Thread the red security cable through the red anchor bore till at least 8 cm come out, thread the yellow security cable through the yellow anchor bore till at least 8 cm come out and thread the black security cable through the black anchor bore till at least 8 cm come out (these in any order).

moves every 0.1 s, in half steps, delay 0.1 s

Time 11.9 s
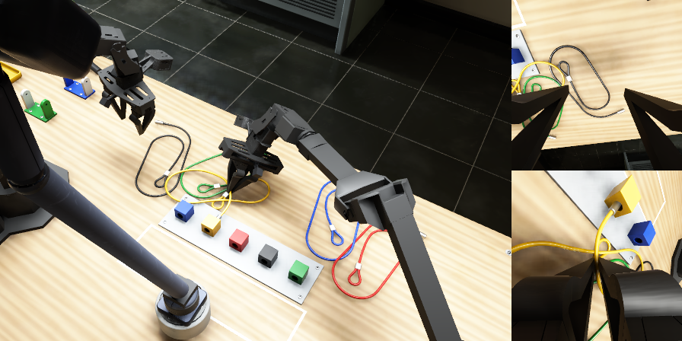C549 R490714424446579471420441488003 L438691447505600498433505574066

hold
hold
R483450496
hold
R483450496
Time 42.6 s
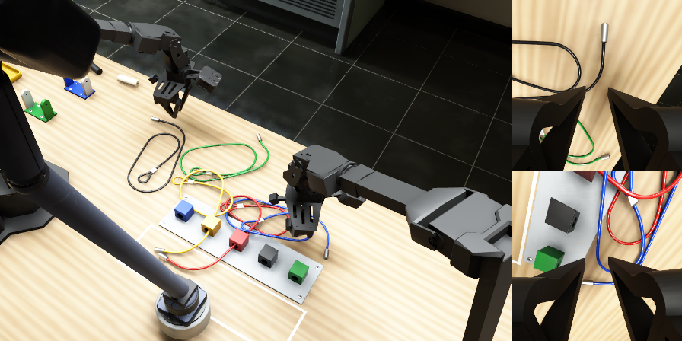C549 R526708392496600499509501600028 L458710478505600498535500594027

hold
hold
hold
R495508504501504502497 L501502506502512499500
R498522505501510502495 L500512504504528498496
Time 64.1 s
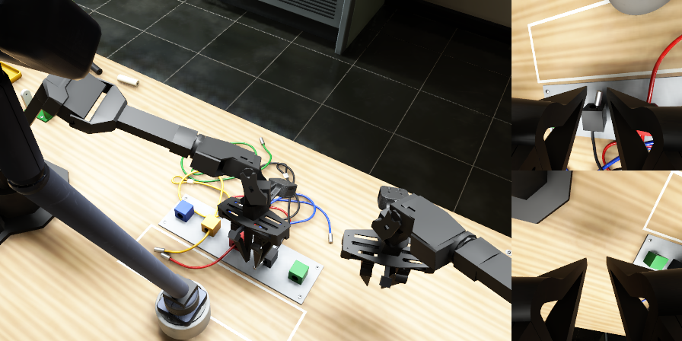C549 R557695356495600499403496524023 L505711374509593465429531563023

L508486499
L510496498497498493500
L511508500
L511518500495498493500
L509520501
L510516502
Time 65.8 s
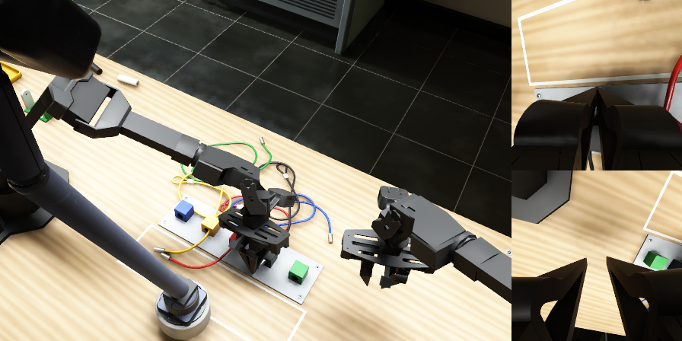C549 R557695356495600499403496524023 L506718373511592463429534562000

hold
hold
L509486505500500496511
hold
hold
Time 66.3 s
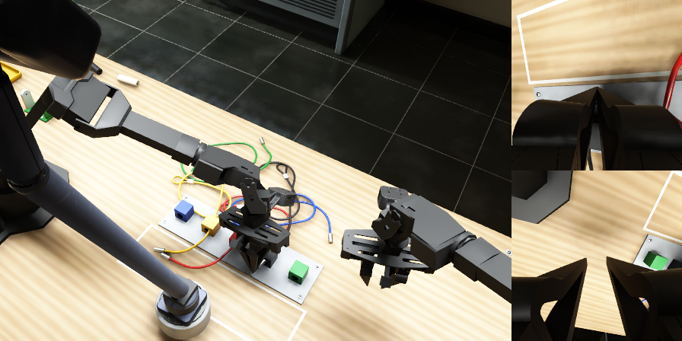C549 R557695356495600499403496524023 L507718374512592463429533562008

hold
L508484503498498496512
hold
hold
hold
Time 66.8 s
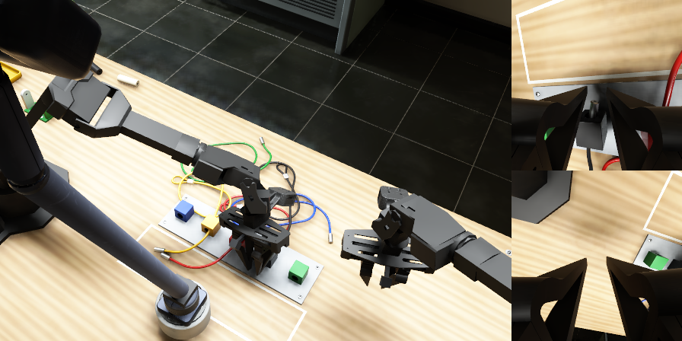C549 R557695356495600499403496524023 L507718374512592464429533562023

hold
hold
hold
L508484503498498496503
hold
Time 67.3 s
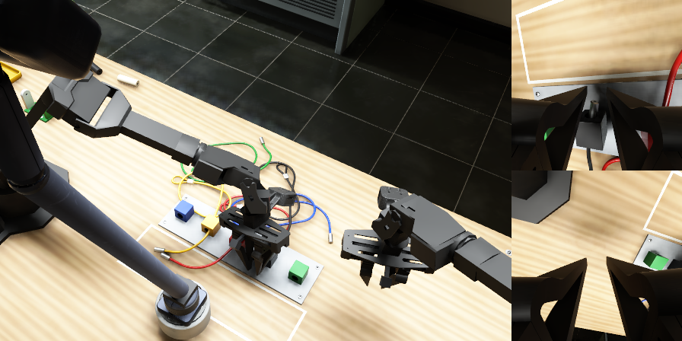C549 R557695356495600499403496524023 L507718374512592464429533562023

hold
hold
hold
hold
hold
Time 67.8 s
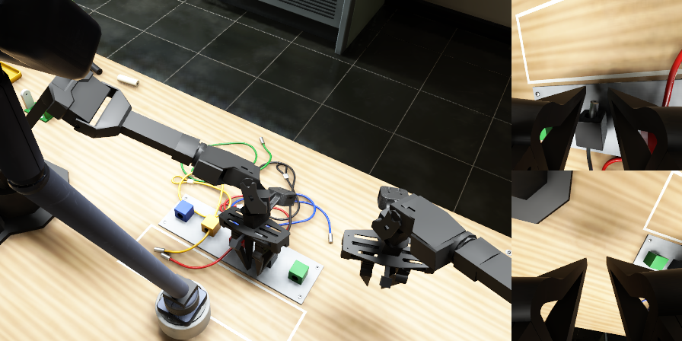C549 R557695356495600499403496524023 L507718374512592464429533562026

hold
hold
hold
hold
L511476500500496489497
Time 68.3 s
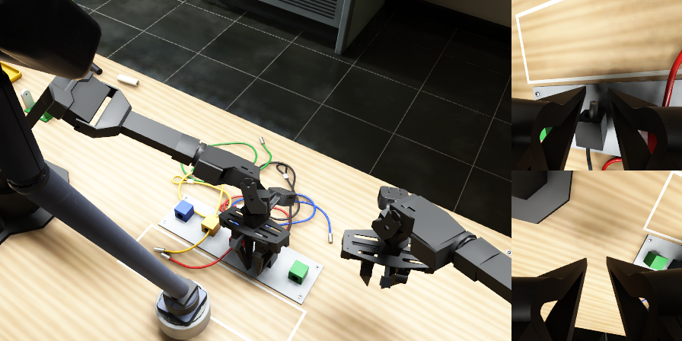C549 R557695356495600499403496524023 L507718374512592464429533562026

L514468496502494484495
L516466496502492480500
L517462495503494477500
L517464495502494480500
hold
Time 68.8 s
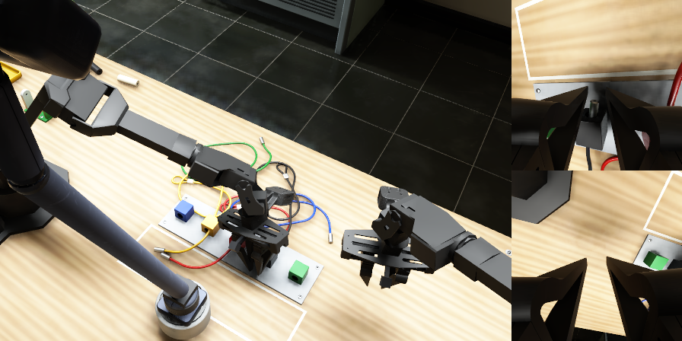C549 R557695356495600499403496524023 L507719374517592466429536560021

hold
L509466496
L509466496
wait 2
L510450493498500490500
L511434491498500490504
L511414491
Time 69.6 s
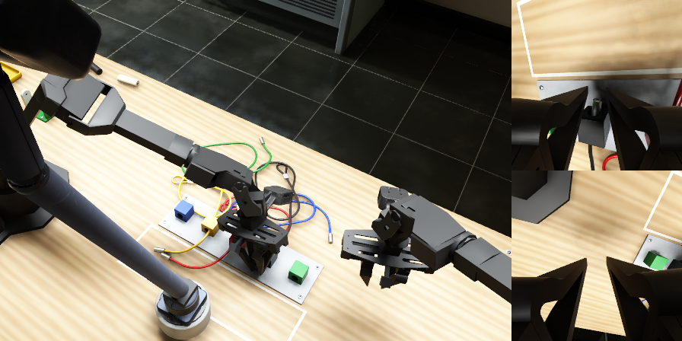C549 R557695356495600499403496524023 L508718374521592467429538560021

L513400495501498491505
L526406515506494493500
L539424540512490497500
L553440562517486499500
L563460586523482503500
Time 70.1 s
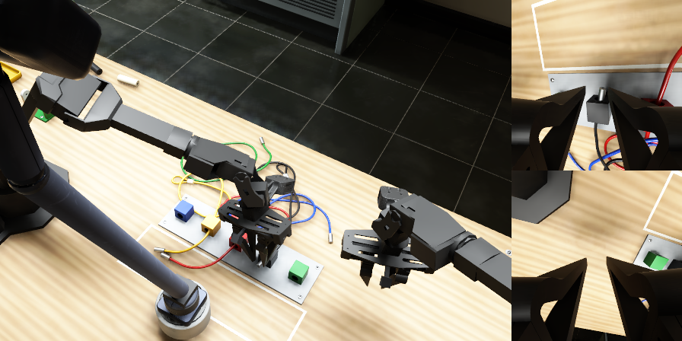C549 R557695356495600499403496524023 L510709377521594472427534559027

L568476599527480506500
L571478600528480505500
L562478589526482504500
L551480574520486502500
L537478552515490500500
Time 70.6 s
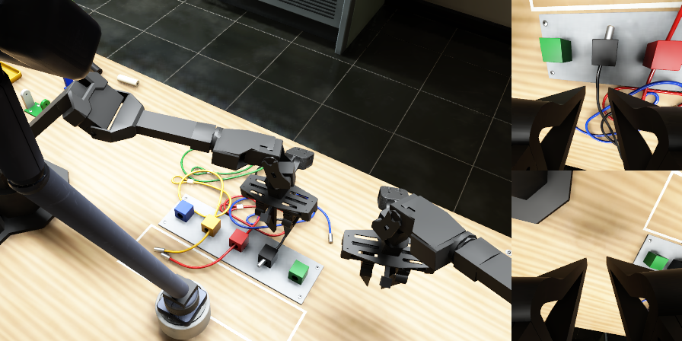C549 R557695356495600499403496524023 L521708394516598491418519555027

L527478532
hold
hold
hold
hold
